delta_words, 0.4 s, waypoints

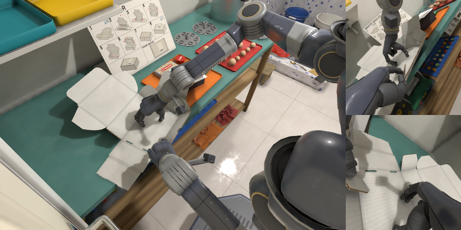R -73 706 563, -4 100 9, -97 -2 -24, 57, tips 13 10 124, 24 81 125, 6 82 125, -10 41 65, -22 39 59. L -13 683 376, -7 98 16, 35 18 -92, 0, tips 33 -78 94, 29 -112 120, 5 -40 64, -10 -37 59, -22 -37 54. Base. Camera 1544, 1 76 65, 100 -2 0

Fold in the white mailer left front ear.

R right 1 down 10 away 2 tipaway 0 close 1t502502500i500502500m500500500r500500499l500500500 L right 1 down 2 tipaway 0 open 1t500499501i501502501m500500500r500500500l500500500 B500500500
